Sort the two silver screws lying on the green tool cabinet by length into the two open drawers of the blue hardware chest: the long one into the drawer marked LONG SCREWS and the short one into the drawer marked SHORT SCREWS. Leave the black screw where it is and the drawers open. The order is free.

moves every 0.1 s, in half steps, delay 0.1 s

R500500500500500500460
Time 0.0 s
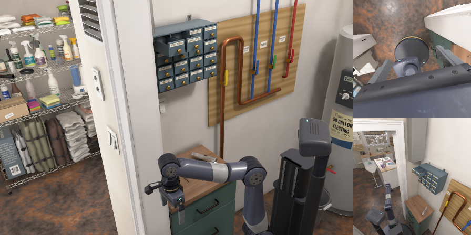C529 R482726470499600500444499583110e559694491

R506504514500506500460
R513508534500518502460
R521512554500528502500
R527518566502534502500
R529520571502536502500
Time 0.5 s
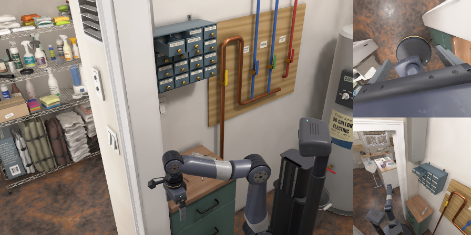C529 R485729479498600500457499590110e564694493

R529518573502536502460
R527518574502538502460
R527520574502538502460
R527520574502538502460
R527520574502538502460
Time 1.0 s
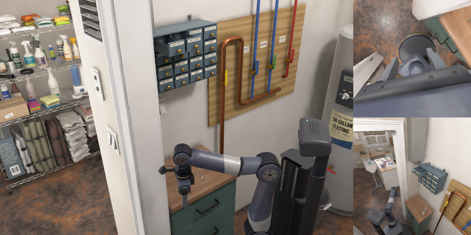C529 R493734499497600502491498600065e576693495

R525520576500538502465
R525520578500538502500
R525520576500536500500
R523520576500536500500
R521522578500538500500
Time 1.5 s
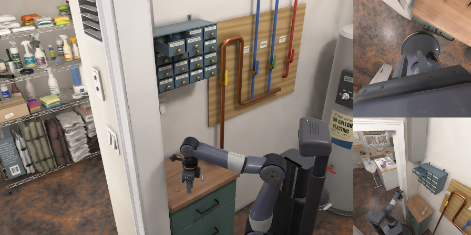C529 R500740520496600502527499596026e581694493

R521520572500538500500
R519520570498538500500
R517520566498538500500
R515520560500538500500
R515518556500538500500
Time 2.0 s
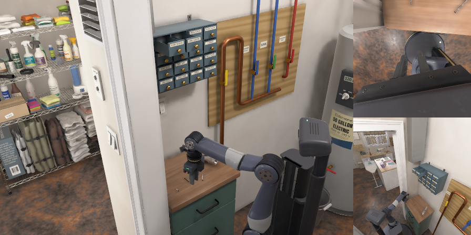C529 R505746539497600501560501580026e577693492

R513518554500538500500
R511520552500538500500
R513520552500536498500
R515522556498538498500
R515528564498536500500
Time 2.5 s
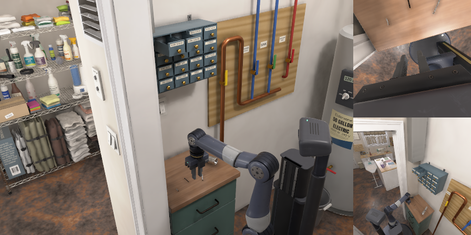C529 R509751554498600501584501554026e573693496

R519538578500536498500
R520548588500534498500
R520554590500534498500
R521558584500534498500
R517558572500532498500
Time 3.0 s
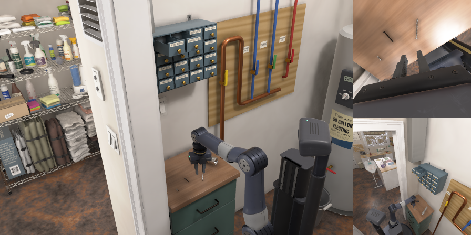C529 R514763576499600500597501523026e564695507

R513550554500528498500
R509540538500524498500
R504524522500516500500
R502510508
R500500500502500500500
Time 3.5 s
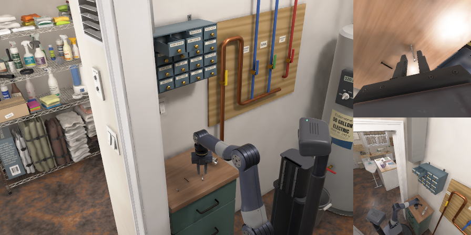C529 R517774588500600499600500502026e559697518

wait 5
R500498498
hold
hold
hold
R500502500
R500506500500502500500
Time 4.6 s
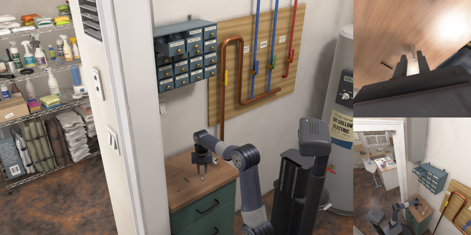C529 R517774588500600500600500503026e560697518

R502508500500504500500
R502508500500504500500
R502510500500504500500
R500510500
R500508502500502500500
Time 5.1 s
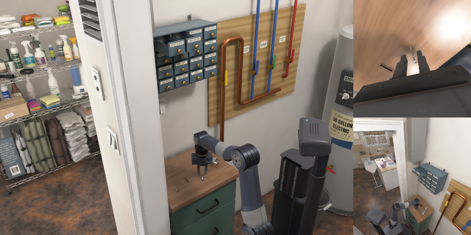C529 R517776588500600500600500500026e559697518

R500508502500504500500
R502508500
R502510498
R500510498
R500512500
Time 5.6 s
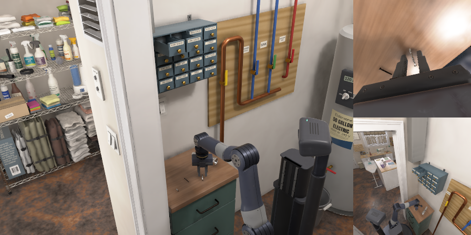C529 R517779588500600500600500497026e559698519

R500510500
R500508498
R500500498
hold
hold
hold
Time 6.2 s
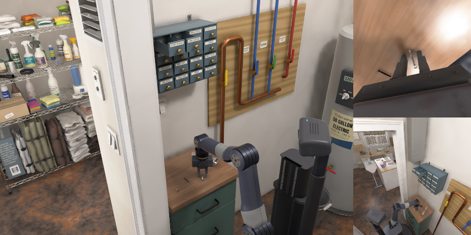C529 R517780588500600500600500497026e559698520

hold
hold
R500500498500500500474
hold
R500498498
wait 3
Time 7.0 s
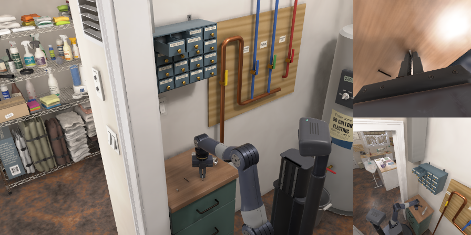C529 R517780588500600500600500497007e559698519

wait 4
R500498500
R500494500
R500486500e500486500
R500476498e500474500
R500470498e500466500
R500464498e500462500
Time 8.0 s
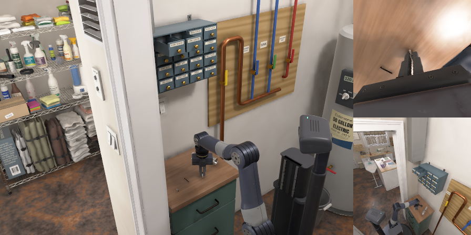C529 R517776588500600500600500497007e559695519

R500456500e500458500
R500450500e500458498
R500448500e500458498
R500452498e500458498
R500460498e500460500
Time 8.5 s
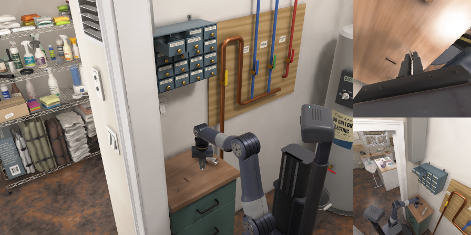C529 R517763588500600500600500497007e559684519

R500460498e500460500
R500458500e500460500
R498460500e500460500
R500460498e500460500
R500462498e500460500
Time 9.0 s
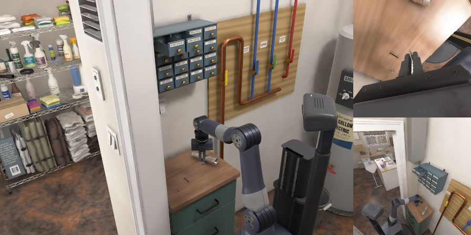C529 R517752588500600500600500497007e559673519

R500462498e500460500
R500458500e500460500
R500458500e500460500
R500460498e500460500
R500462498e500460500
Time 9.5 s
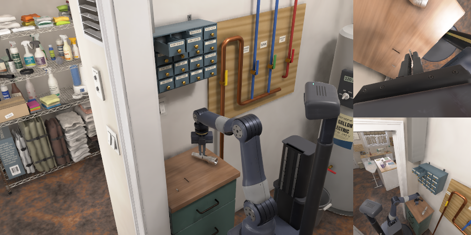C529 R517741588500600500600500497007e559662519

R500462498e500460500
R500460500e500460500
R500458500e500458500
R500458498e500458500
R500456498e500458500
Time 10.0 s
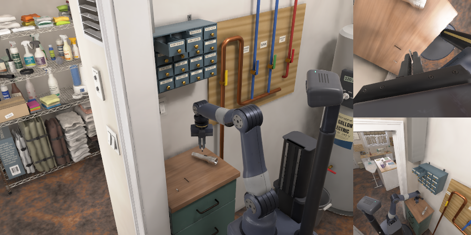C529 R517730588500600500600500497007e559651519

R500458498e500460500
R500460500e500460500
R500460500e500458502
R500458498e500458500
R500456498e500458500
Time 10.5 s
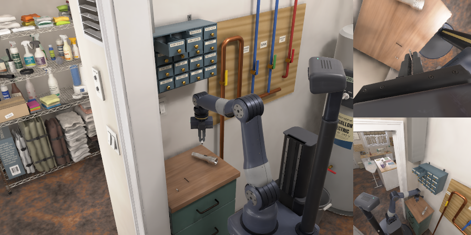C529 R517719588500600500600500497007e559639519

R500456498e500458500
R500460500e500460502
R500462500e500460500
R500464498e500460500
R500468498e498460502
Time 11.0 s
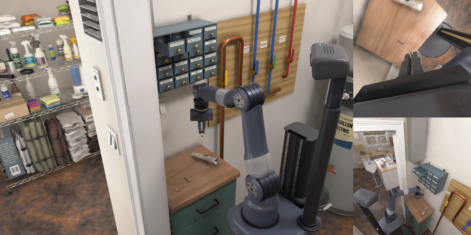C529 R517708588500600500600500497007e559628519

R498476498e498468502
R500486498e498482502
R500492498
hold
hold
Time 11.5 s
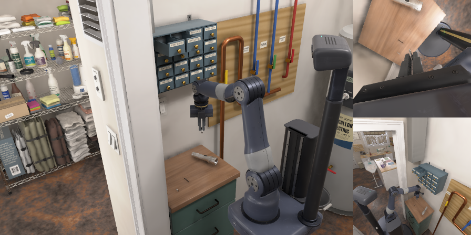C529 R517704588500600500600500497007e559621520

hold
R500468492506496504500
R500434486514490510500
R502410480518486514500
R500400478520484514500
R500392476524484514500
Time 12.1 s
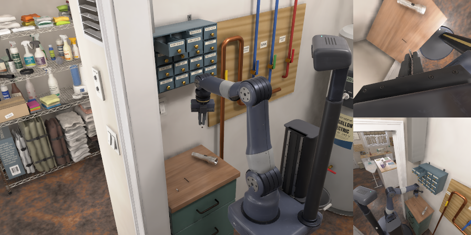C529 R517692586493599508600507504007e564618511

R500394476524484514500
R500392478526484514500
R498392480526482514500
R498390480528482512500
R498390480530484513500
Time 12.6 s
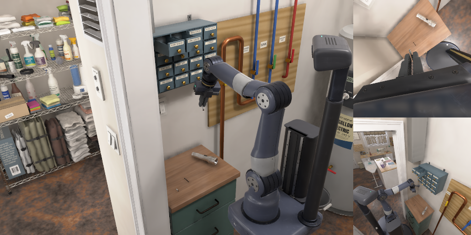C529 R517662580477593529596517523007e575617492

R498396480530484513500
R498398482532482513500
R496398484532484513500
R496398482532486511500
R494396484530486509500
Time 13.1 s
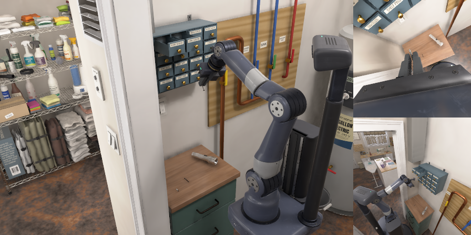C529 R517633574461578549589518543007e583618480

R494390484528488508500
R494392486524490506500
R492388486524492506500
R490386488524492506500
R492386488526492504500
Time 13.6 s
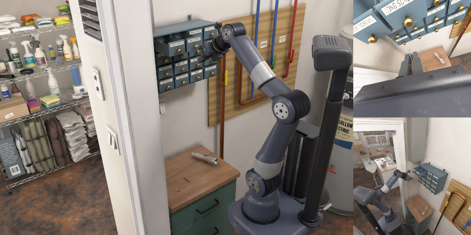C529 R516604570450561562582512556007e584619479

R490394490524494504500
R490400494524494506500
R490420498522494504500
R492442498518496502500
R494468500510498502500
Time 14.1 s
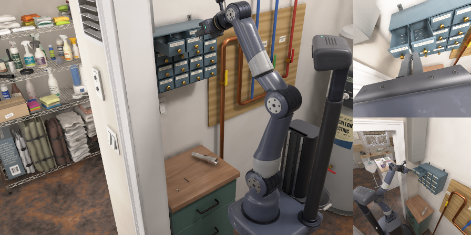C529 R514576567443544570578502562007e580617487

hold
hold
hold
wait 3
R498500502
hold
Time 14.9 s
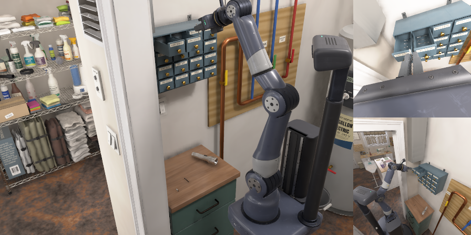C529 R514572567442540571578500563007e579617489

hold
hold
R492500522502502500500
R483498548502504502500
R477498568502504502500
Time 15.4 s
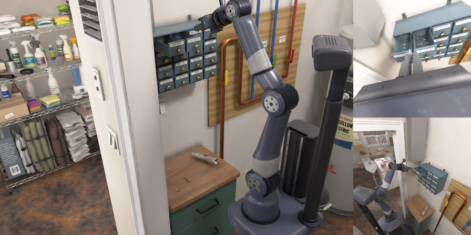C529 R513572569443539572578499562007e578617490

R475496574504506502500
R473496578504506504500
R473500578502506502500
R475516574498506498500
R477532564492506494500
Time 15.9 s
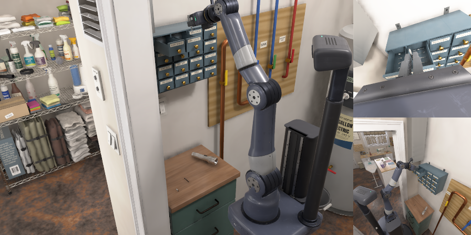C529 R506571589446537575581500559007e567617505

R483548544484504490500
R488562526480502486500
R494556510480500488500
R498548502482500488500
R498538502486500490500
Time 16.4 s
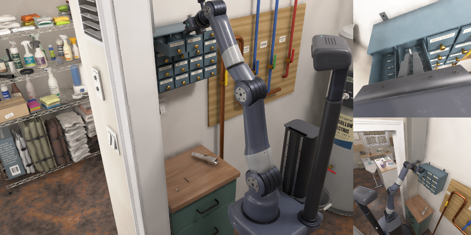C529 R502584600452552570583500556007e559620516

R498526500490500494500
R498514500
hold
hold
hold
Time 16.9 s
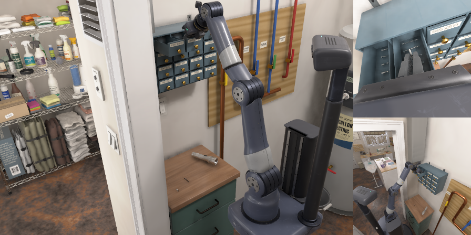C529 R502590600455560566583500556007e558621519

hold
hold
R500498496
hold
hold
R500500500
hold
R500500498500500500510
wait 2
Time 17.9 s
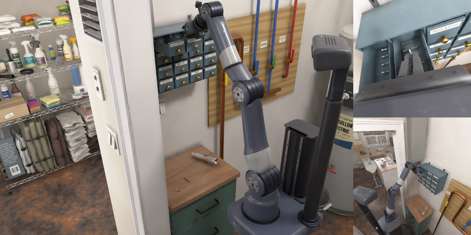C529 R502590600455560566583500556010e558621518

hold
R504490494502500500500
R508472486508500504500
R516454472512500508500
R529444456516500510500
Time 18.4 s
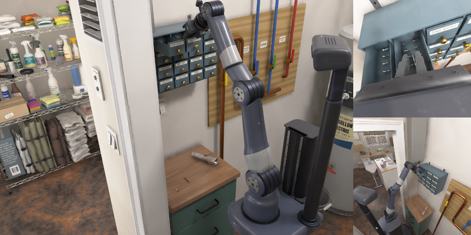C529 R502588599454558568583500556017e558621517

R539450443516500510509
R547464429510500508500
R551490421504500504500
R549518419
R535550427496500496500
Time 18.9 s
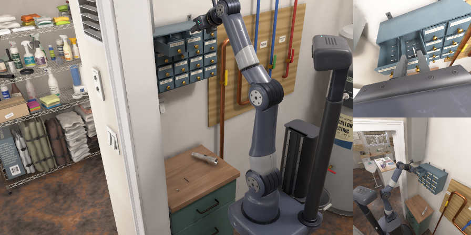C529 R513578583450547573583500556026e571617498

R513580448488500492500
R497602470484500490500
R486612482482500488500
R478610490480502488500
R472612498478504486500
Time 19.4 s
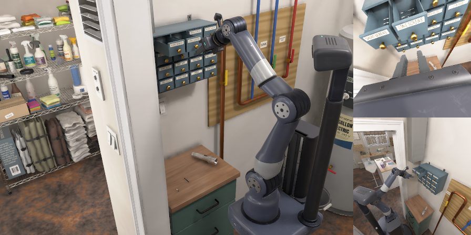C529 R517600570454557568583500556026e586619480

R472608502478502486500
R474608500480502488500
R476608496484502490500
R478606494488500492500
R480606492486500492500
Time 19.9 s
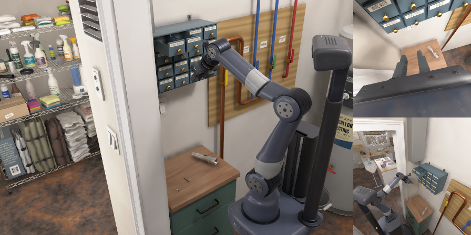C529 R510630570463573558584500554026e587619482

R480608492484500492500
R478608494484500490500
R478610494484500490500
R478606494484500490500
R478608494484500490500
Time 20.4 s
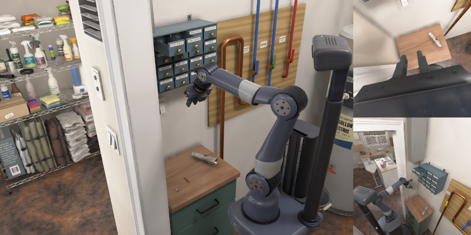C529 R504660568470583547584500554026e584618485

R478610494484500492500
R478608496484500492500
R478604496486500492500
R478606496486500492500
R480606496486500492500
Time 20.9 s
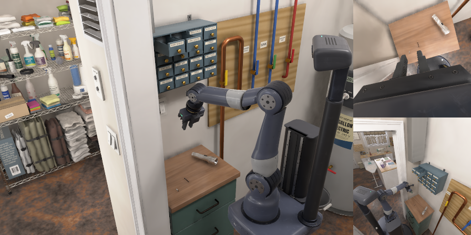C529 R498690567478591535584500554026e574617495

R478608496486500492500
R478606496484498490500
R478606496482498490500
R478606496482500490500
R478604496482500490500
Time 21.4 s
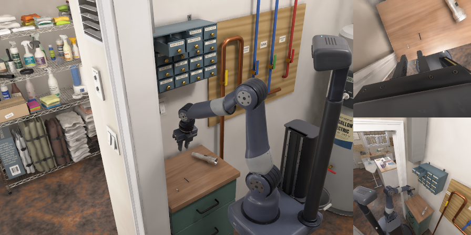C529 R492719566486597521584500554026e556619509

R480604496484500490500
R480604496488500492500
R480604496492500494500
R480604496492500496500
R482600496492500496500
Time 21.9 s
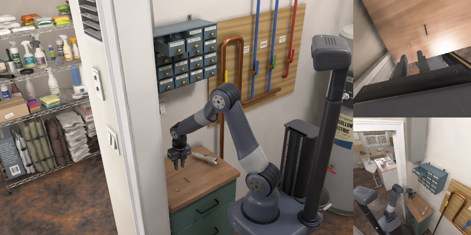C529 R486749565495600508584500554026e536630525

R482592496494500496500
R486580496494500496500
R490562496494500498500
R494538498496500498500
R498516498
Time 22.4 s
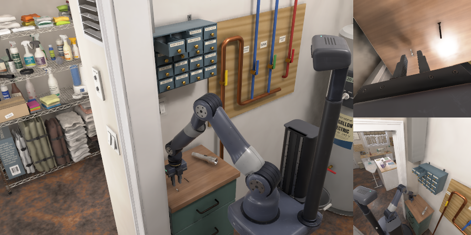C529 R481772564500600501584500554026e521645535

hold
hold
hold
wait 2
R500504500
R500508500
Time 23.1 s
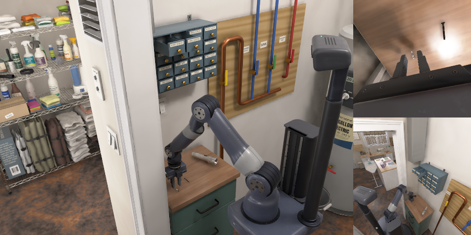C529 R481774564500600500584500554026e520647536

R500510500
R500510500
R500510502
R500508502
R500510500
